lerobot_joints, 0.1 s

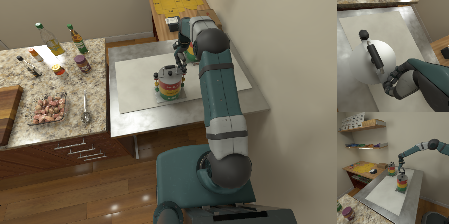R joints -3 60 60 59 -28, 661 30 237, -52 -31 -80, 69 40 -60, 15, tips 15 33 124, 24 61 125, 6 64 125. Torso joints 881. Base. Head -4 62. Camera 5 170 934, 46 -4 -88, -7 -100 0
{"j1.pos": -3.0, "j2.pos": 60.2, "j3.pos": 60.4, "j4.pos": 59.3, "j5.pos": -27.5, "grip.pos": 16, "thumb_x.pos": 15.0, "thumb_y.pos": 32.9, "thumb_z.pos": 124.1, "index_x.pos": 23.7, "index_y.pos": 61.3, "index_z.pos": 125.1, "middle_x.pos": 6.4, "middle_y.pos": 64.4, "middle_z.pos": 125.0, "t1.pos": 881.4, "forward.pos": 0.0, "left.pos": 0.0, "turn_left.pos": 0.0, "pan.pos": -4.3, "tilt.pos": 62.2}

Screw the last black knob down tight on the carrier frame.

{"j1.pos": -0.8, "j2.pos": 59.6, "j3.pos": 61.8, "j4.pos": 58.5, "j5.pos": -0.1, "grip.pos": 10, "thumb_x.pos": 16.0, "thumb_y.pos": 36.4, "thumb_z.pos": 122.6, "index_x.pos": 23.7, "index_y.pos": 58.8, "index_z.pos": 124.1, "middle_x.pos": 6.4, "middle_y.pos": 61.5, "middle_z.pos": 124.0, "t1.pos": 881.4, "forward.pos": -0.1, "left.pos": 0.0, "turn_left.pos": 0.0, "pan.pos": -4.2, "tilt.pos": 62.2}
